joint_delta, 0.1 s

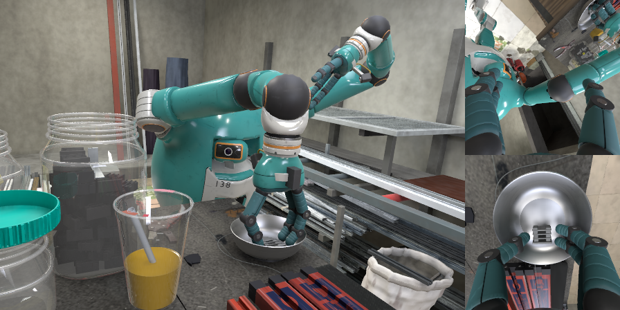R joints 135 -4 125 63 71 89 62, 613 -196 32, 0 0 -100, 0 100 0, 40, tips 0 -29 145, 12 29 147, -12 28 147. L joints 139 85 -82 109 -25 70 10, 360 81 267, -9 -72 -69, 71 -53 46, 126, tips 0 75 145, 12 -74 147, -12 -74 147. Torso joints 437. Camera 1052 -537 300, -84 48 -23, 48 87 6

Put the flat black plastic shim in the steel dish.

R516517488489489526497501t500500500i500500500m500500500
